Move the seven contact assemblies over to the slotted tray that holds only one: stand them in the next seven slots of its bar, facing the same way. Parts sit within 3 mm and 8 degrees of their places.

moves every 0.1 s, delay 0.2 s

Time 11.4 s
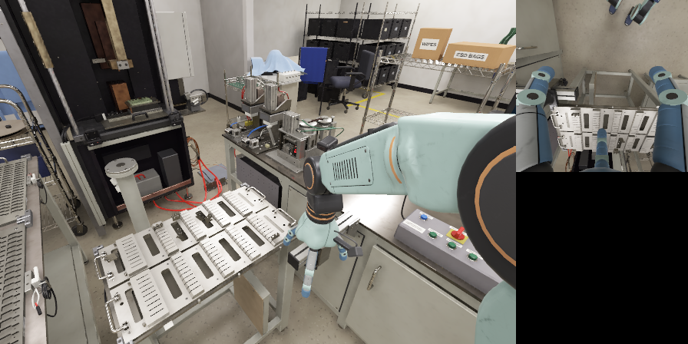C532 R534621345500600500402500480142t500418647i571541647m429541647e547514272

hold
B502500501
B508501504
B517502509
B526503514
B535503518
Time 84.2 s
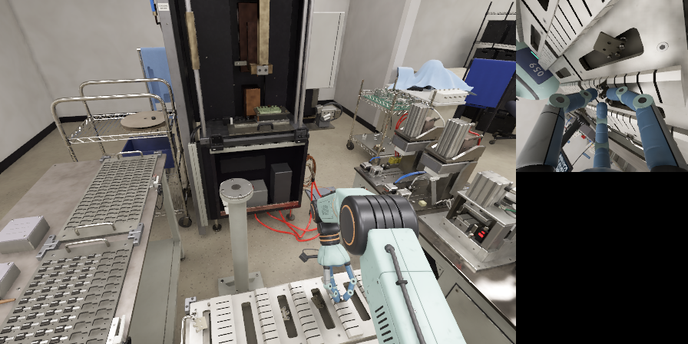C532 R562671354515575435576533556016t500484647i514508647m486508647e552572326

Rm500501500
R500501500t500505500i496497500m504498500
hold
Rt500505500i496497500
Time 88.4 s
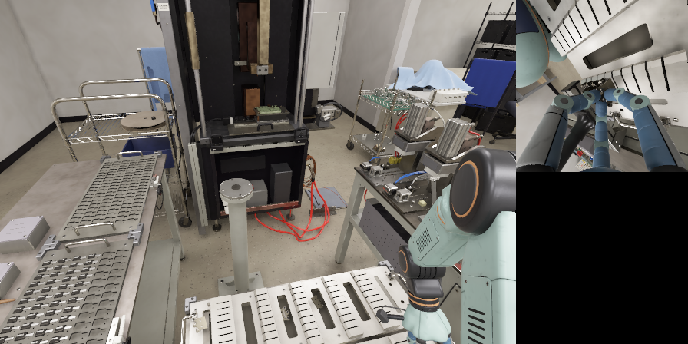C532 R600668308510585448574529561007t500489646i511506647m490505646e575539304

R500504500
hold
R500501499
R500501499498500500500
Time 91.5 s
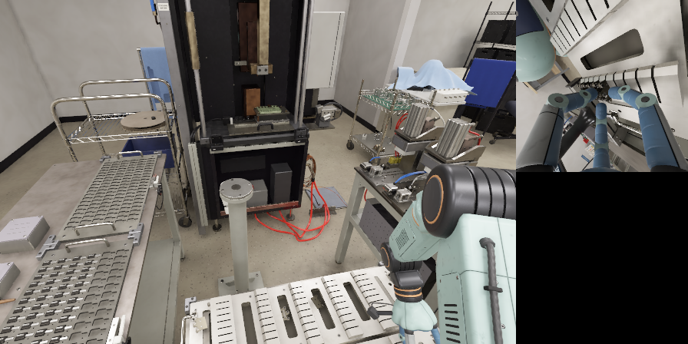C532 R599668312514574434575535556020t500484646i517510647m484508647e573547312

R454483509502474515500t500494500
R442490510502467519500i502501500
R436494511502463521500
R436497510502462521500
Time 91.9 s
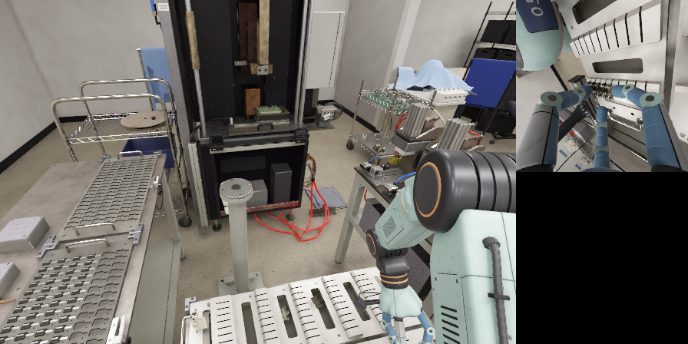C532 R581660317520580443541546579037t500474647i523513647m478513647e559538306

R437499510501462520500
R436499511501461519500
R436500511500460519500
R436501510500459518500
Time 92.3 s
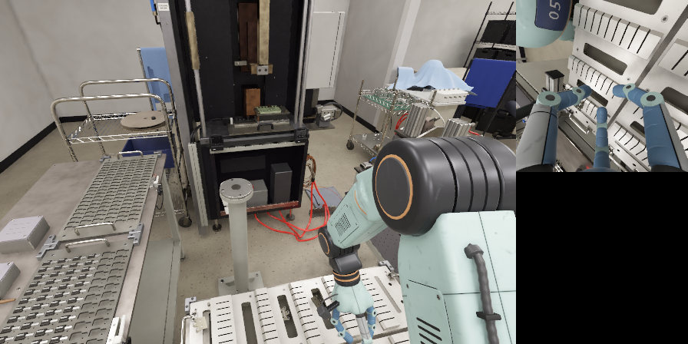C532 R556659321525586456485548586037t500474646i523513647m477513647e544533300

R436502510500460517500
R436503510500459517500
R436504511500458516500
R438504511501459515500
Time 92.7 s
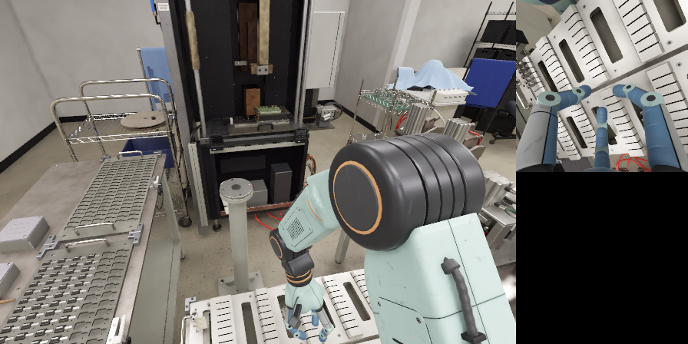C532 R528659325525593472427537557037t500473646i523513647m477513647e531532296

R438505511501459514500
R437506511501458513500
R436507511501457513500
R438508511502458512500
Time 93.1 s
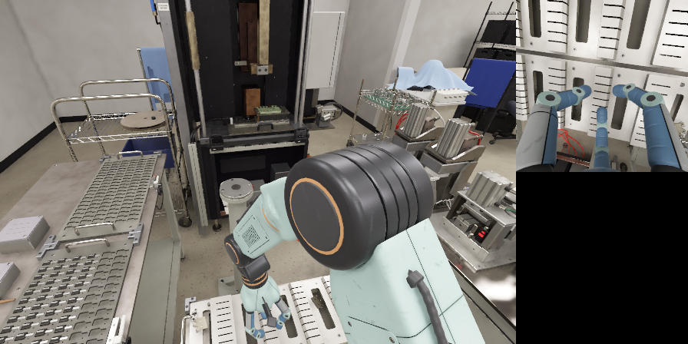C532 R501661330518597486402519501037t500473646i523513647m477513647e520535294

R441509511503459511500
R446511509503463510500
R455512508502469508500
R465513507502476506500
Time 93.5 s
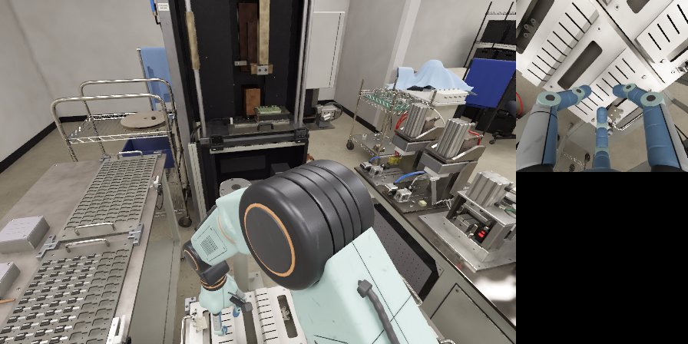C532 R474664334508600497418505443037t500473646i523513647m477513647e510541294

R478514505502485504500
R490514503501493503500
R498510501
hold
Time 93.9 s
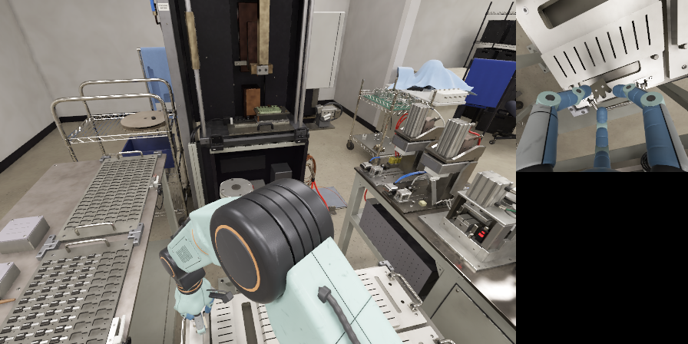C532 R460671337501600500440501420037t500473646i523513647m477513647e505547296

hold
hold
R500502500498500501500
R500504500496500503500
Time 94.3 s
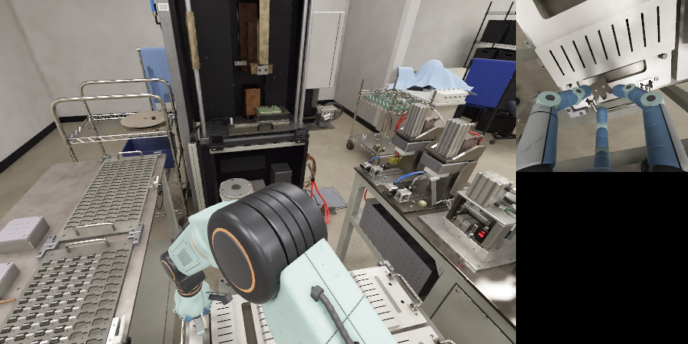C532 R460672337500600500440500420037t500473646i523513647m477513647e504547296

R501506501494500505500
R500507501494500505500
R500510501
R500512500499501501500
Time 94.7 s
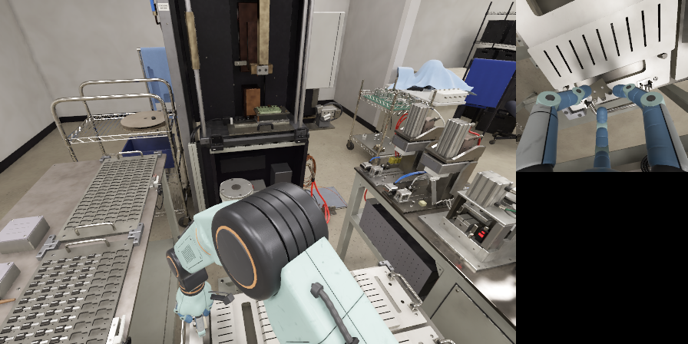C532 R460674337494600493441491420037t500473646i523513647m477513647e505550299

R500510500
R500507500
hold
hold
